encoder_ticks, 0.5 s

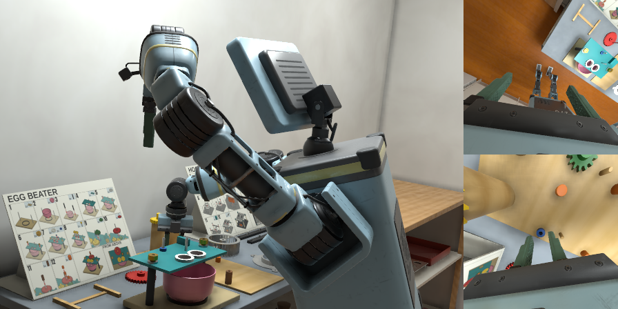R joints 108 51 -112 64 100 -69 81, 566 -463 870, 1 0 -100, -94 -35 0, 30. L joints 152 31 -90 87 -52 113 -116, 406 161 1332, 0 0 -100, 0 -100 0, 110. Torso joints 462. Base. Camera -104 1510 1544, 24 -96 -16, -96 -26 9
3276,2624,774,2775,3181,1267,2974,30,3781,2404,1028,3042,1452,3328,728,110,462,0,0,2048

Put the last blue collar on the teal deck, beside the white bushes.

3238,2609,780,2748,3180,1294,2965,30,3781,2404,1028,3042,1452,3328,728,110,462,0,0,2048
